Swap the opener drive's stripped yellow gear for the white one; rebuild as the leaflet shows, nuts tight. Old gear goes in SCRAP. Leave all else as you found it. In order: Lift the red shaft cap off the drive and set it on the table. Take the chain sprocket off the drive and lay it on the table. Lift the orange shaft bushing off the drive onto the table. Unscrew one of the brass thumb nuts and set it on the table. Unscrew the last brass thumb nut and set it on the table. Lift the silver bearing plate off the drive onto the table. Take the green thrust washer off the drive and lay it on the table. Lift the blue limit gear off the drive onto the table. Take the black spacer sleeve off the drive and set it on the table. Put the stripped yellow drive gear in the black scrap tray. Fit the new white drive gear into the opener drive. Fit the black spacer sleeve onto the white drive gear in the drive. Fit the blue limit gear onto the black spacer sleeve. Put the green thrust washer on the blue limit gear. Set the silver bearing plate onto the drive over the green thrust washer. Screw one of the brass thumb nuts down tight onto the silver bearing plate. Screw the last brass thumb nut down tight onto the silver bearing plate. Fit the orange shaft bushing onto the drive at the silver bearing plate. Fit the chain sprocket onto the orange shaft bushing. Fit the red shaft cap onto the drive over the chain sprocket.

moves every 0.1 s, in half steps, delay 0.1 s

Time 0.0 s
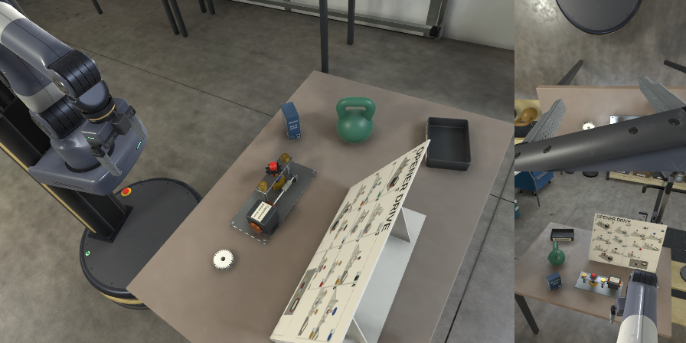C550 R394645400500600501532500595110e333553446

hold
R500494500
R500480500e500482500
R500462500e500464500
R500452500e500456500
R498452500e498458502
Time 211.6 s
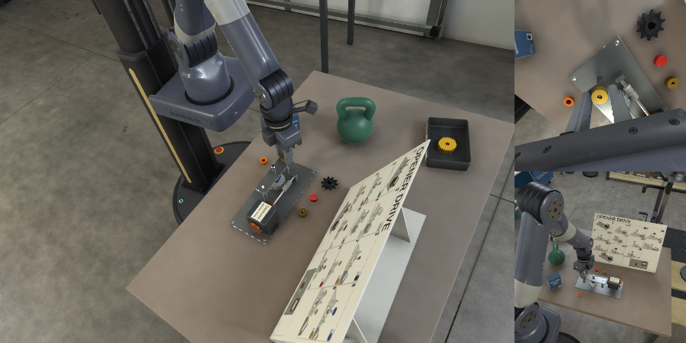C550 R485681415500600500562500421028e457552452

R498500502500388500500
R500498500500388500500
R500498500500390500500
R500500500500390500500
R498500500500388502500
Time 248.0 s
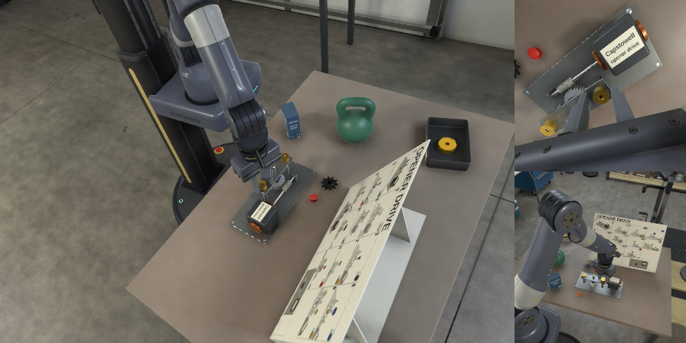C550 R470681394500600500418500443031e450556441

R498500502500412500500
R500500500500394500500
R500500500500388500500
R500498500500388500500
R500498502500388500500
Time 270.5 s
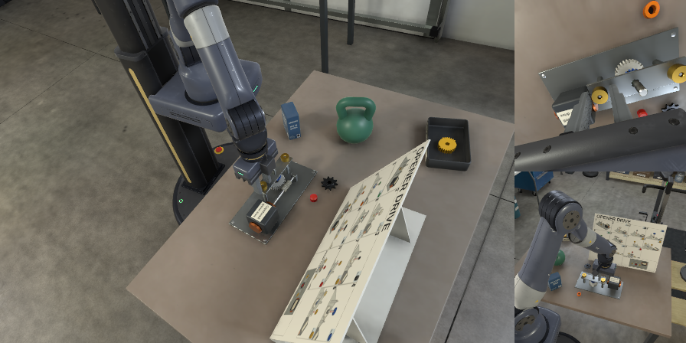C550 R469681394500600500560500580029e449556441

R500500502500476500500
hold
R498498500500500500471
hold
hold
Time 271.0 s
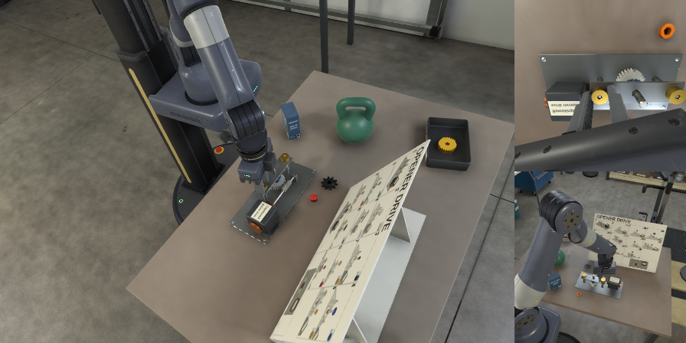C550 R469681393500600500534500594023e449556441

hold
R500500502500508500500
R500500502500544500500
R500500502500582500500
R500500502500602500500
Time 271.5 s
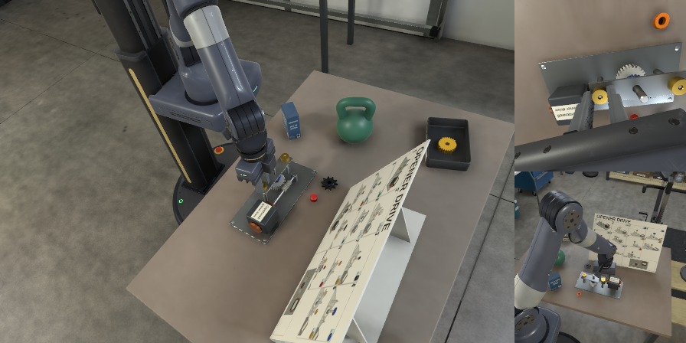C550 R469681394500600500553500585022e449556441

R500500502500606500500
R500500502500604500500
R500500502500608500500
R500500502500610498500
R500500500500610498500
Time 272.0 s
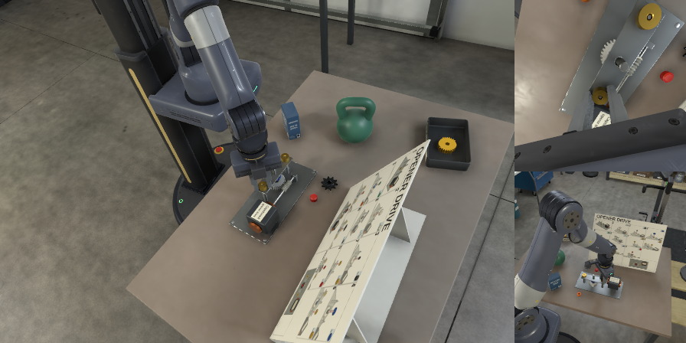C550 R469681394499600500600501505023e450556441

R500500500500610500500
R500500500500610500500
R500500502498606500500
R500498500498600500500
R500498500500566500500
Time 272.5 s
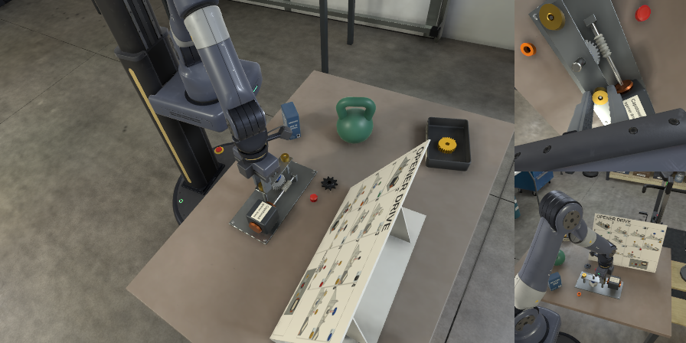C550 R469681394500600500560500420023e450556441

hold
hold
hold
R498500502500518500500
R498500502500530500500
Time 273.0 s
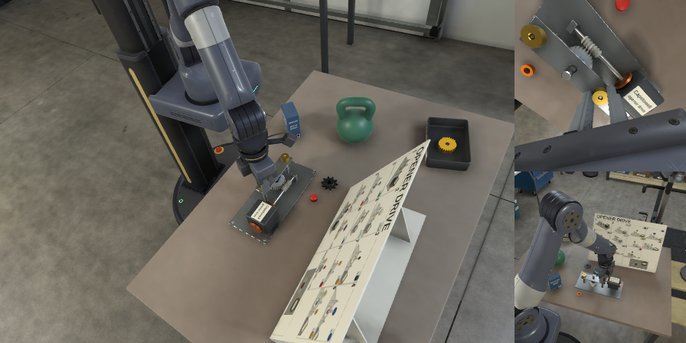C550 R469681394500600500543501410022e450556441

R498500502500522500500
hold
hold
R500498502500504500511
hold
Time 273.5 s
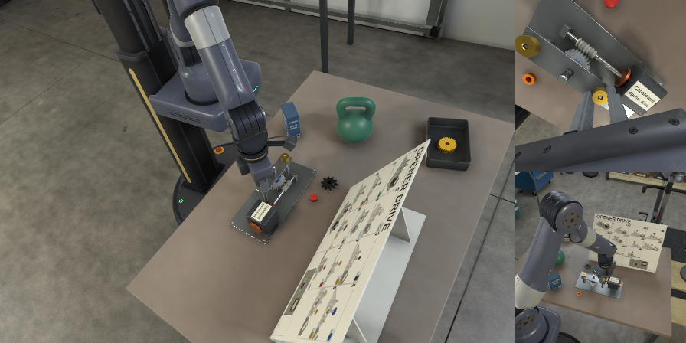C550 R469681394500600500532501405022e450556441

hold
R498500500
hold
hold
hold
R500484500
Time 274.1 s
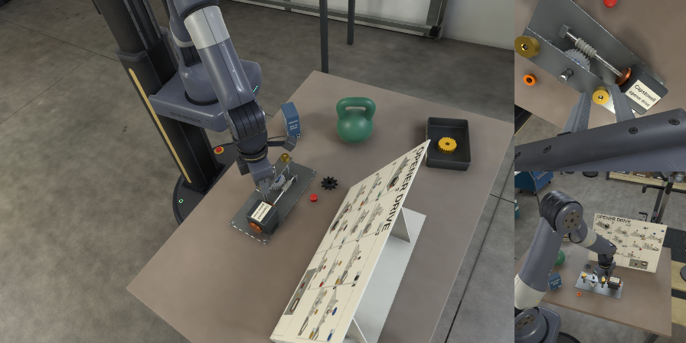C550 R469681394500600501531501405033e450556441

R502472502500496500500
R508474513498486500500
R515482524500474500500
R520490531500468500500
R524496535500464500500
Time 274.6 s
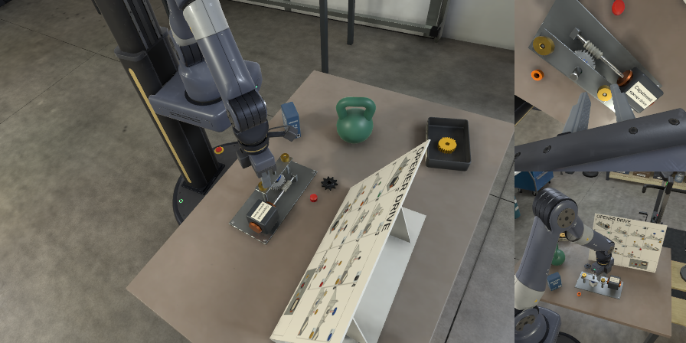C550 R471677396500600500540500408033e449553445

R524498537500464500500
R524498535500464500500
R524498533500464500500
R524500535502464500500
R524502535502464498500
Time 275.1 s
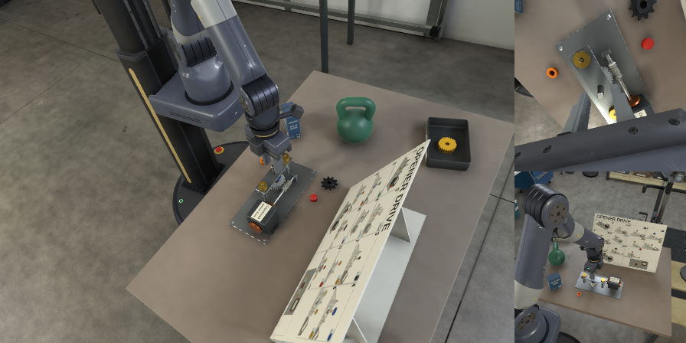C550 R478676405499600500569500427033e452551451

R524502535500464498500
R522504535500466500500
R522508531500468500500
R514518518500480500500
R503524506500492500500
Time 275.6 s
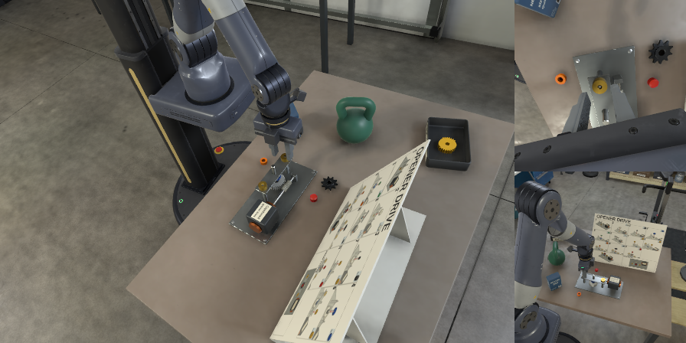C550 R484677414500600500588500453033e455550454

R500518502
R498508500
hold
R500500500
R500500500500500500467
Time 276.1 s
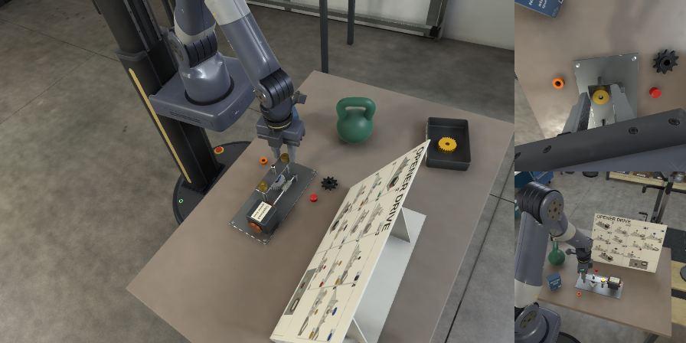C550 R484681415500600500590500456033e457552452

hold
hold
hold
hold
hold
R500498500500546500500
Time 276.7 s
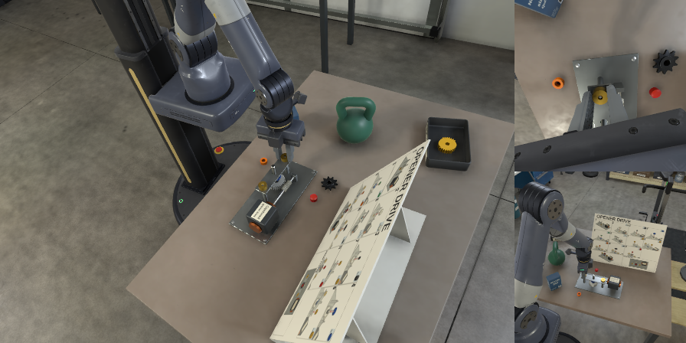C550 R485681415500600500590500456022e457552452

R500498500500594498500
R498498502500614498500
R498498502500606498500
R498498502500568500500
R498500502500528500510
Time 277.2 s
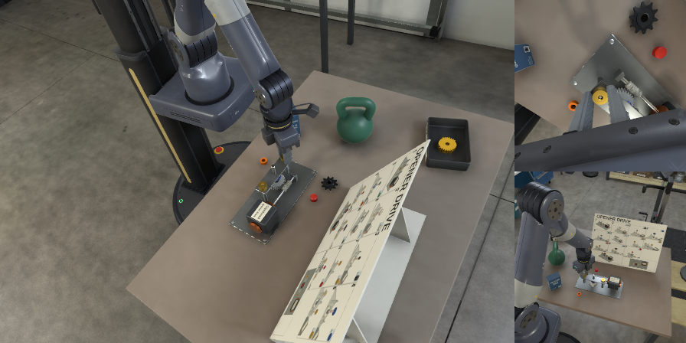C550 R485681415500600500534500406022e457552452

hold
hold
hold
R500498500
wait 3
R498486500
